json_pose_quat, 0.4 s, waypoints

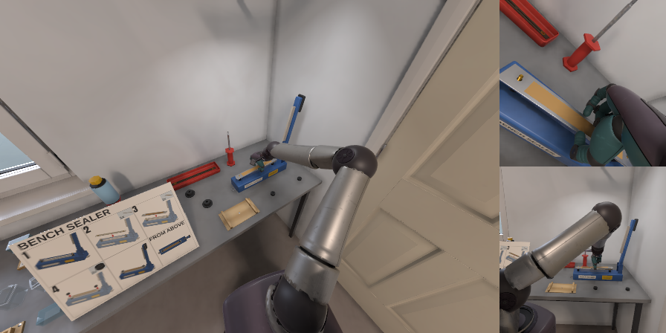R 675 -116 819, 7 -7 -99, 95 31 4, 15, tips 16 25 107, 17 67 108, 7 45 63, -10 43 56, -22 42 51. Base. Camera 22 128 1461, 71 -22 -67, -29 -96 0
{"arm": {"position": [0.675, -0.116, 0.819], "rotation": [0.049, 0.586, 0.809, -0.009], "gripper": 0.015, "thumb": [0.016, 0.025, 0.107], "index": [0.017, 0.067, 0.108], "middle": [0.007, 0.045, 0.063], "ring": [-0.010, 0.043, 0.056], "little": [-0.022, 0.042, 0.051]}, "base": [0.000, 0.000, 0.000]}

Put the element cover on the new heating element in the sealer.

{"arm": {"position": [0.675, -0.116, 0.815], "rotation": [0.042, 0.586, 0.809, -0.002], "gripper": 0.000, "thumb": [0.015, 0.030, 0.105], "index": [0.018, 0.060, 0.106], "ring": [-0.011, 0.043, 0.055], "little": [-0.022, 0.042, 0.050]}}
